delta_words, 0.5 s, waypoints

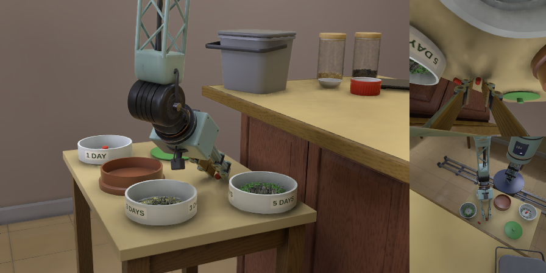R 34 409 1173, 37 64 67, -87 0 49, 28. Camera 437, 0 27 96, 100 -1 0

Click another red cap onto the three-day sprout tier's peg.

R right 0 tipaway 0 close 28
